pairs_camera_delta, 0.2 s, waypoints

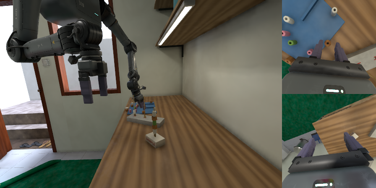R -158 7 459, 6 98 21, 19 -22 96, 94. L 16 108 1054, 38 85 37, 48 16 -86, 40. Base. Camera 394, -6 -98 -21

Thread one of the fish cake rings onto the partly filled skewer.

R: position x=+0 y=+0 z=+0 rotation rx=+0.1 ry=+0.0 rz=-0.1 | L: position x=+0 y=+16 z=+6 rotation rx=+0.2 ry=-0.1 rz=+0.4 | base forward=+0 left=+0 turn_left=+0.0
